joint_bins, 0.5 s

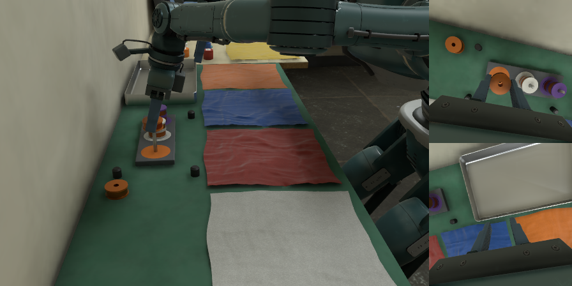R joints 90 62 -84 111 -99 86 -131, 477 -280 113, 25 0 -97, 1 -100 0, 40. L joints 100 24 -104 82 -93 74 -121, 574 101 85, 26 0 -97, 0 -100 0, 40. Torso joints 267. Base. Camera 476 939 449, -3 -89 -45, -100 4 -1

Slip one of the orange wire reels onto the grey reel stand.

128 128 128 128 128 128 128 93 124 128 126 130 124 124 133 70 128 128 128 128
